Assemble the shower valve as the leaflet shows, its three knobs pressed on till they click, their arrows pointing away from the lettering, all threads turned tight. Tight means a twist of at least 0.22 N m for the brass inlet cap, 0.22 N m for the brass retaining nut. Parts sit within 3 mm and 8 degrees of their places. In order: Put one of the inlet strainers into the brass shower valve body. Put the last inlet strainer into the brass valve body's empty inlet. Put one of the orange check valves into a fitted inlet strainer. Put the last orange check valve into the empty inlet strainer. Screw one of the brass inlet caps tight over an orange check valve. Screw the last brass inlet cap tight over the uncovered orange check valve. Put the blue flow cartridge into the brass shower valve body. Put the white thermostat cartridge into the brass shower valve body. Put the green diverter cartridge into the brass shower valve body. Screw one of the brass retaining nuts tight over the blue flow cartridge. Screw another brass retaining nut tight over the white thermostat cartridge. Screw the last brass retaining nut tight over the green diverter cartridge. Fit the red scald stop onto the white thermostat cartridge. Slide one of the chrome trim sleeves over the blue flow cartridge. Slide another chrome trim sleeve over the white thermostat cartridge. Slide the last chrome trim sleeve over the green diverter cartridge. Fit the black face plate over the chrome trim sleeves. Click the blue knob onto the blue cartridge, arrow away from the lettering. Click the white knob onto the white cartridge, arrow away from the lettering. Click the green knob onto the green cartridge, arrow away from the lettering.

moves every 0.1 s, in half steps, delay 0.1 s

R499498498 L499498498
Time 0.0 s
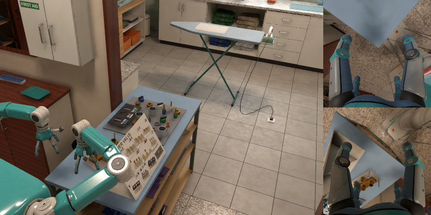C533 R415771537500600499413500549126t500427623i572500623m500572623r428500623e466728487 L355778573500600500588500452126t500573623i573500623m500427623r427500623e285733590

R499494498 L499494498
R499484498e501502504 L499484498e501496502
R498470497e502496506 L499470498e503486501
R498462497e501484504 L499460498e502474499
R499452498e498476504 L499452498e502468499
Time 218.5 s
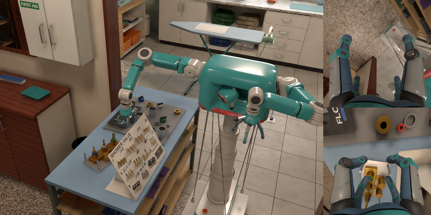C533 R456798663499600500534500406059t500464623i536500623m500536623r464500623e480699715 L614736560501600500408501538126t500573623i573500623m500427623r427500623e684697552

R554498548500484500500
R530498530501492498500
R512498514501496498500
hold
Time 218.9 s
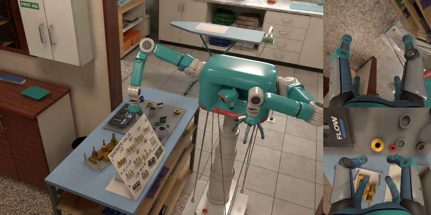C533 R464798670500600500541500409059t500464623i536500623m500536623r464500623e482687712 L614736560501600500408501538126t500573623i573500623m500427623r427500623e684697552

hold
hold
hold
hold
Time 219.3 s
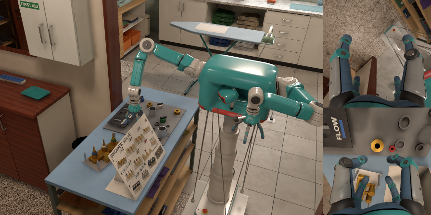C533 R464798670500600500541500409059t500464623i536500623m500536623r464500623e482688712 L614736560501600500408501538126t500573623i573500623m500427623r427500623e684697552

R498498499
hold
hold
hold
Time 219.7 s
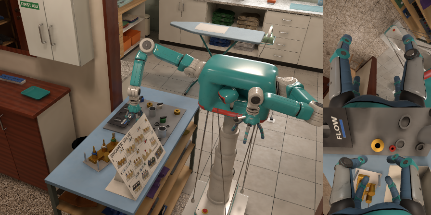C533 R464798670500600500541500409059t500464623i536500623m500536623r464500623e482688712 L614736560501600500408501538126t500573623i573500623m500427623r427500623e684697552

B496500500
B486500500
B478500500
R504496508 B480500499
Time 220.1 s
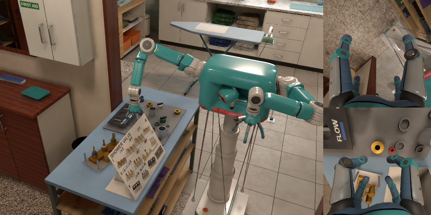C533 R466798674500600500541500409059t500464623i536500623m500536623r464500623e484688717 L616736565501600500408501538126t500573623i573500623m500427623r427500623e686697557

hold
hold
hold
hold
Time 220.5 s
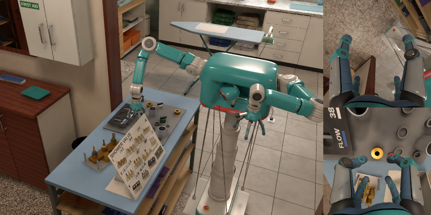C533 R467798676500600500541500409059t500464623i536500623m500536623r464500623e485688719 L617736567501600500408501538126t500573623i573500623m500427623r427500623e687697559

hold
hold
hold
hold
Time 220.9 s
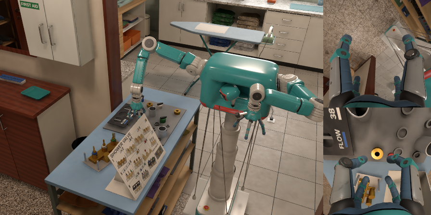C533 R467798677500600500541500409059t500464623i536500623m500536623r464500623e485688719 L617736568500600500408501538126t500573623i573500623m500427623r427500623e687697559

hold
hold
R501518503
R499542502
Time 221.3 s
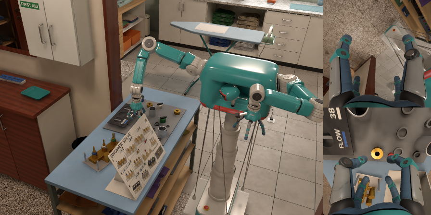C533 R467798677500600500541500409059t500464623i536500623m500536623r464500623e485688719 L617736568500600500408501538126t500573623i573500623m500427623r427500623e687697559

R499566504
R499580504
R501572503
R499548502
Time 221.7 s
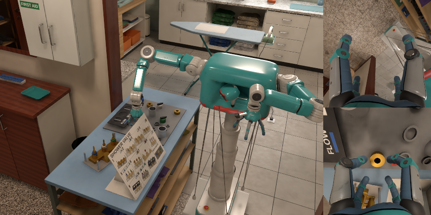C533 R467815677500600500541500409059t500464623i536500623m500536623r464500623e484711726 L617736568501600500408501538126t500573623i573500623m500427623r427500623e687697559

R499524502
hold
hold
hold
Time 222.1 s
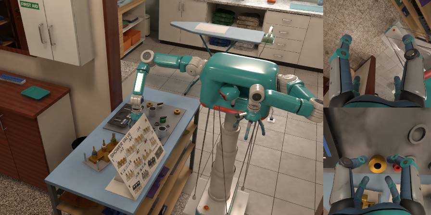C533 R467819677500600500541500409059t500464623i536500623m500536623r464500623e484714727 L617736568501600500408501538126t500573623i573500623m500427623r427500623e687697559

hold
R501514498
R501530496
R501532498
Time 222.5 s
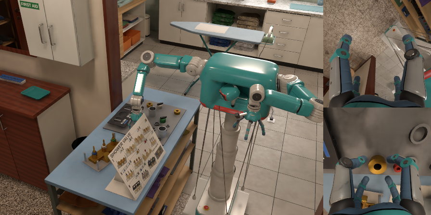C533 R467822677500600500541500409059t500464623i536500623m500536623r464500623e484718727 L617736568501600500408501538126t500573623i573500623m500427623r427500623e687697559

R500526500
R502514501
hold
hold
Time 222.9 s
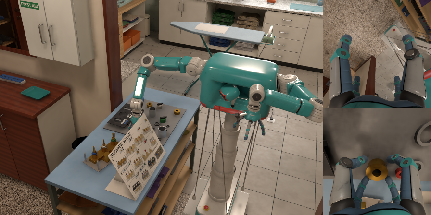C533 R467826677500600500541500409059t500464623i536500623m500536623r464500623e485722727 L617736568501600500408501538126t500573623i573500623m500427623r427500623e687697559

Rt500504500i496500500m500496500r503500500
Rt500505500i495500500m500495500r504500500
Rt500505500m500495500
Rt500505500i495500500m500495500r504500500
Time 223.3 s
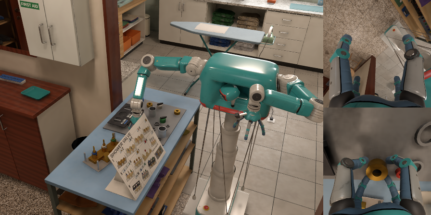C533 R467826677500600500541500409051t500468623i533500623m500532623r466500623e485722727 L617736568501600500408501538126t500573623i573500623m500427623r427500623e687697559

Rt500505500i495500500m500495500r504500500
Rt500505500m500495500r504500500
Rt500505500i495500500m500495500r504500501
Rt500501500i496500500m500499500r504500501
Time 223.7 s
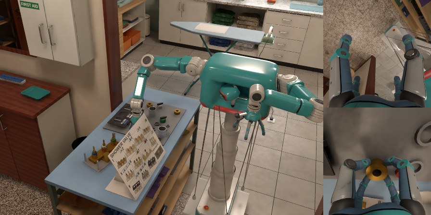C533 R467826677500600500541500409041t500473624i527500623m500528624r471500623e485722727 L617736568501600500408501538126t500573623i573500623m500427623r427500623e687697559

Ri495500500m500500499r504500500
Rt500507498i493500498m500491497r507500498
Rt500516494i481500492m500478491r519500492
Rt500523489i471500484m500468484r530500485
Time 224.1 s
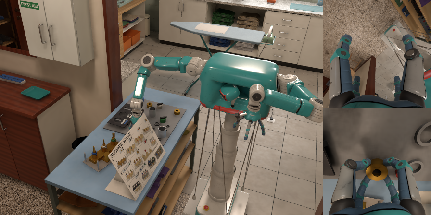C533 R467826677500600500541500409039t500475623i525500623m500527623r472500623e485722727 L617736568501600500408501538126t500573623i573500623m500427623r427500623e687697559

R500498500t500523488i469500482m500467482r531500483
Ri470500483
hold
hold
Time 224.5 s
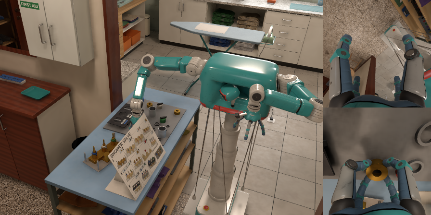C533 R467826677500600500541500409038t500475623i525500623m500526623r473500623e485722727 L617736568501600500408501538126t500573623i573500623m500427623r427500623e687697559

hold
hold
hold
R502496501
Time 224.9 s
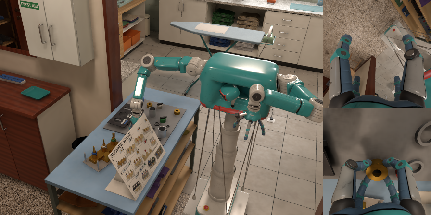C533 R467826677500600500541500409038t500475623i525500623m500526623r473500623e485722727 L617736568501600500408501538126t500573623i573500623m500427623r427500623e687697559

hold
hold
hold
R499478502
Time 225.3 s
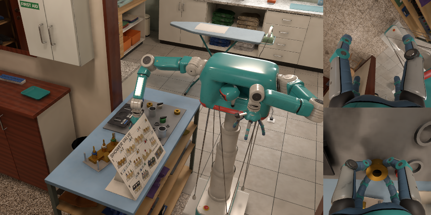C533 R467826677500600500541500409038t500475623i525500623m500526623r473500623e485722727 L617736568501600500408501538126t500573623i573500623m500427623r427500623e687697559

R494458498500492500500
R474448488500468500500
R454448480502442501500
R439450473502426501500
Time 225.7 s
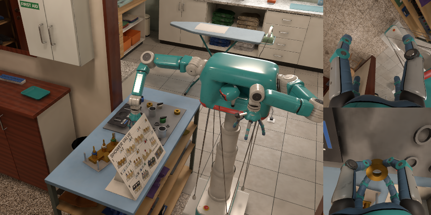C533 R463818675500600500555500417038t500475623i525500623m500526623r473500623e484716726 L617736568501600500408501538126t500573623i573500623m500427623r427500623e687697559

R437454472501422498500
R437454472501420498500
R437454472500418500500
R437456472499418502500
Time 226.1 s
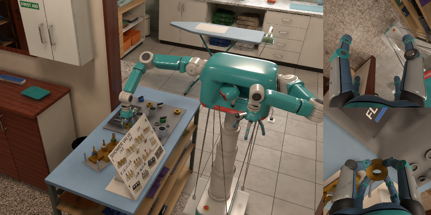C533 R448807668500600500595500469038t500475623i525500623m500526623r473500623e482716720 L617736568500600500408501538126t500573623i573500623m500427623r427500623e687697559

R437456474502420501500
R441458475502424501500
R447462475500430500500
R459470483500444500500
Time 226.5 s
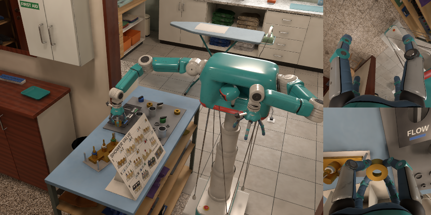C533 R435798662500600500597500524038t500475623i525500623m500526623r473500623e480720713 L617736568501600500408501538126t500573623i573500623m500427623r427500623e687697559

R472478489500462500500
R487488496499482502500
R497494497499494502500
hold
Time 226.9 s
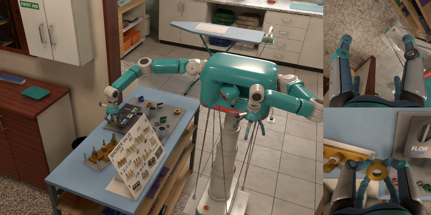C533 R431796660500600500591500541038t500475623i525500623m500526623r473500623e479721710 L617736568501600500408501538126t500573623i573500623m500427623r427500623e687697559

hold
hold
hold
R501498504
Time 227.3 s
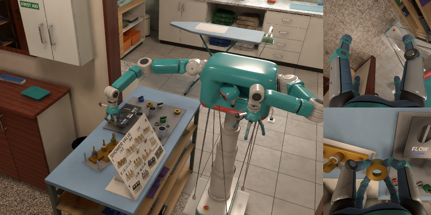C533 R431796660500600500591500541038t500475623i525500623m500526623r473500623e479721710 L617736568501600500408501538126t500573623i573500623m500427623r427500623e687697559

hold
hold
hold
R501496503 B503500501
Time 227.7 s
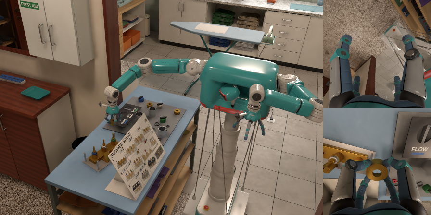C533 R431796660500600500591500541038t500475623i525500623m500526623r473500623e479721710 L617736568501600500408501538126t500573623i573500623m500427623r427500623e687697559

B512500501
B525500501
B538500501
B548500501
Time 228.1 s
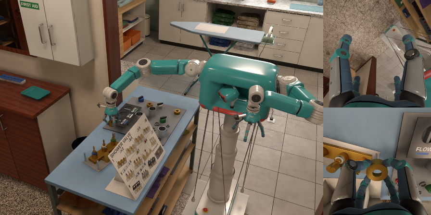C533 R427796652500600500591500541038t500475623i525500623m500526623r473500623e475721701 L613736559500600500408501538126t500573623i573500623m500427623r427500623e683697549

B555500501
B560500501
B561500501
B560500501
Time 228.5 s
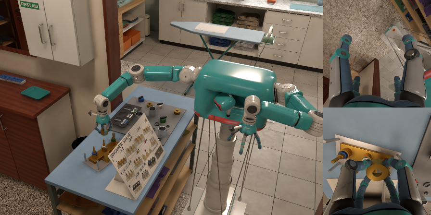C533 R418796631500600500591500541038t500475623i525500623m500526623r473500623e468721684 L604736538500600500408501538126t500573623i573500623m500427623r427500623e676697533

B554500501
B545500501
B535500501
B522500500
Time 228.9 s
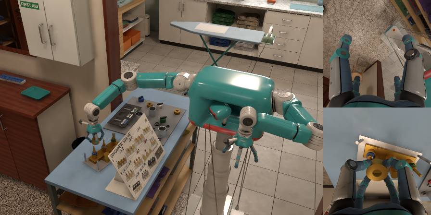C533 R410796611500600500591500541038t500475623i525500623m500526623r473500623e459721663 L596736518501600500408501538126t500573623i573500623m500427623r427500623e667697511

hold
hold
hold
Ri470501483m500468483r530501483
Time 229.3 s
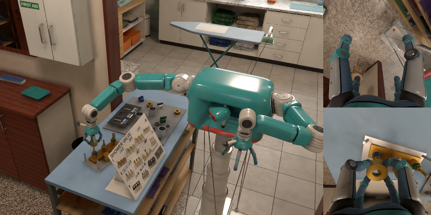C533 R409796608500600500591500541038t500475623i525500623m500526623r473500623e457721658 L595736515500600500408501538126t500573623i573500623m500427623r427500623e665697506

hold
hold
hold
Ri470501483r530501483
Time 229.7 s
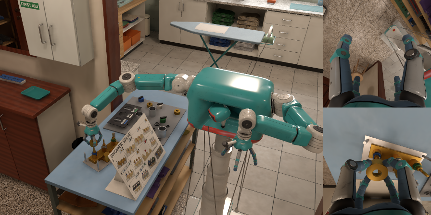C533 R409796608500600500591500541038t500475623i525500623m500526623r473500622e457721658 L595736515501600500408501538126t500573623i573500623m500427623r427500623e665697506

Ri470501483r530501483
Ri470501483r530501483
R500502500i470501483r530501483
R500518500499500497500i470501482r530501483
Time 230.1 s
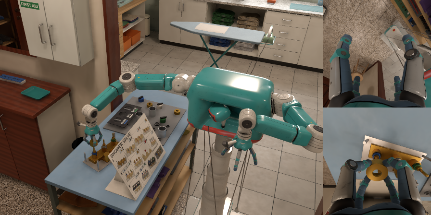C533 R409796608500600500591500541038t500475623i525500623m500526623r473500622e457721658 L595736515501600500408501538126t500573623i573500623m500427623r427500623e665697506

R498534499i470501482r530501483
R499546497i470501483r530501483
R501548498i470501483r530501483
R502542501500500500500i470501483r530501483
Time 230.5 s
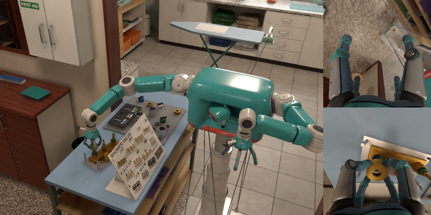C533 R408805607501600499591499541038t500475623i525500622m500526623r473500622e457726655 L595736515501600500408501538126t500573623i573500623m500427623r427500623e665697506

R501534503i470501483r530501483
R499526502i470501483r530501483
R499518502i470502483r530502483
R502516501i470502483r530502483
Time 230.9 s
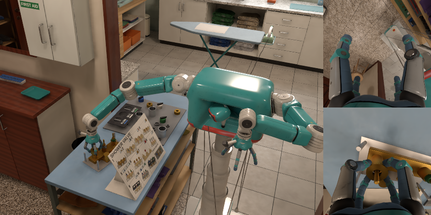C533 R408812607501600499591499541038t500475623i525500622m500526623r473500622e458732653 L595736515501600500408501538126t500573623i573500623m500427623r427500623e665697506

R502514501i470502483r530502483
Ri470502483r530502483
Ri470502483r530502483
Ri470502483r530502483
